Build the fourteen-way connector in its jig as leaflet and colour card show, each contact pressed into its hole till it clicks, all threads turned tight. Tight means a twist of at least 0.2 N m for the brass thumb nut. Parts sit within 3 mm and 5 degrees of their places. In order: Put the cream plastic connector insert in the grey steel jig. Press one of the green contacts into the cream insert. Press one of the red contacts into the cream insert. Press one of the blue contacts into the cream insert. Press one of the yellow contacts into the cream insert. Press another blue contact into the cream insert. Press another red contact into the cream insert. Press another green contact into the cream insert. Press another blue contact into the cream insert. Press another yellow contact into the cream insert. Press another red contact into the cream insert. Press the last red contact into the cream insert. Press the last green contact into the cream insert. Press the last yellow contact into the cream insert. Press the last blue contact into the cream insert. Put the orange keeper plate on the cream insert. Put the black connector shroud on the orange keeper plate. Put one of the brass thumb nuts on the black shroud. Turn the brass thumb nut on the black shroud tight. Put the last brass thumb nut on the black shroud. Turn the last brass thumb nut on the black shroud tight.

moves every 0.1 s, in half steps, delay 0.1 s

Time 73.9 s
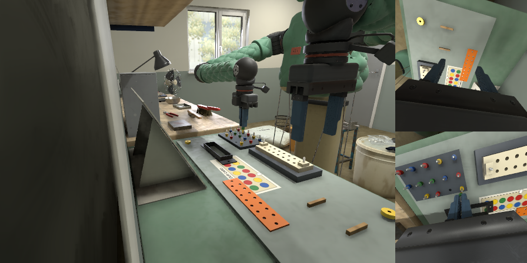C518 R546560441500600501535501407005e513508563 L553537340500600500406500465072e675470377

R548494414497500500500
R548494413
R549494412e562506400
R550492410
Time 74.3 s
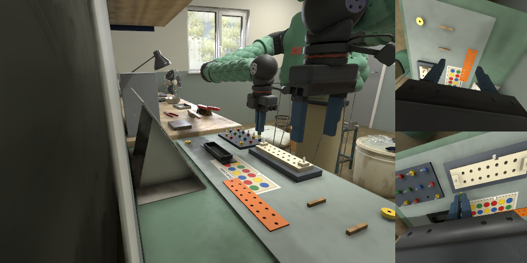C518 R555560424500600501535501406005e520507548 L553537340500600500406500465072e675470377

R550494410
R548494409
R546496415
R542500424
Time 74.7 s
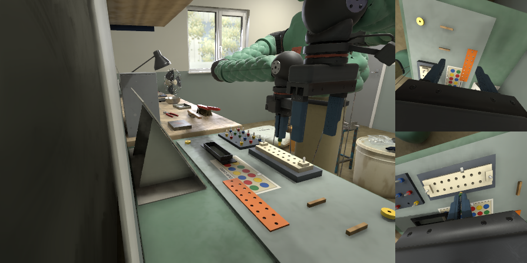C518 R567560401500600501535501406005e537504524 L553537340500600500406500465072e675470377

R529514447
R518528468
R507536490
R503532500
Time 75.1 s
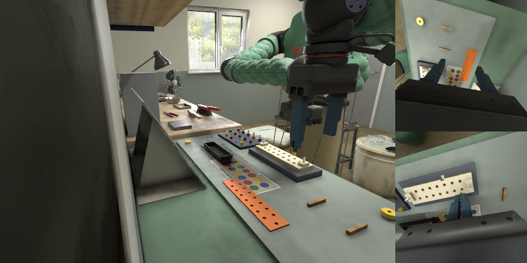C518 R572564392500600501535501406005e544504517 L553537340500600500406500465072e675470377

R500514503
hold
hold
hold
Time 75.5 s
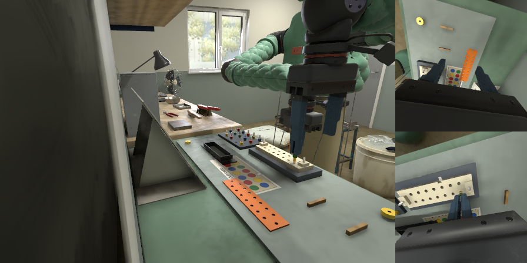C518 R572568392500600500535500407005e545506517 L553536340500600500406500465072e675470377

hold
hold
R500500503
R500504503
R500506503e523516485
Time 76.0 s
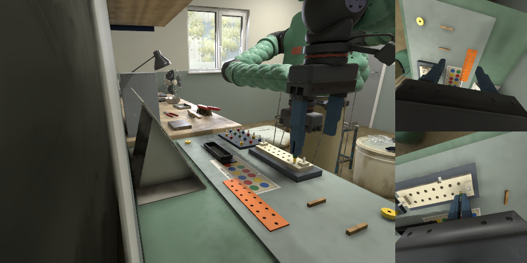C518 R572569392500600500535500407005e545507517 L553537340500600500406500465072e675470377

R500508503
R502508504
R502508504
R502508504
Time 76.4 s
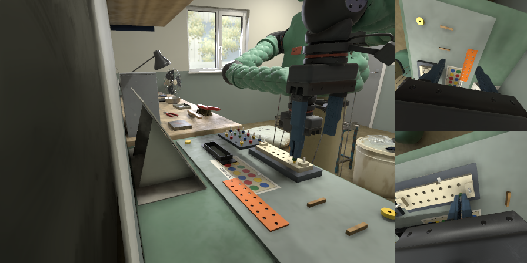C518 R572571392500600500535500406005e546509517 L553536340500600500406500465072e675470377

R500506503
R500506503
R500506503
R500508503
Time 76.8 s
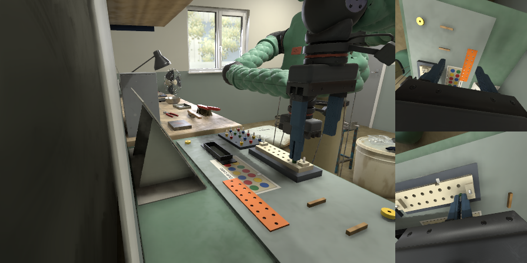C518 R572573392500600500535500407005e546509517 L553536340500600500406500465072e675470377

R500514503
hold
hold
hold
